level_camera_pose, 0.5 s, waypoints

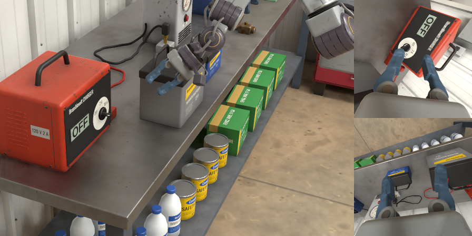R 233 557 1603, 0 100 0, -39 0 -92, 72. L -19 674 1317, -75 64 -16, -63 -77 -14, 30. Camera 874, 2 50 86, 100 -5 0
R558639651500600500461500408072 L495669579425564484437423486030

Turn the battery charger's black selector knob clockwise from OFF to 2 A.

L480686584404526513479408533030
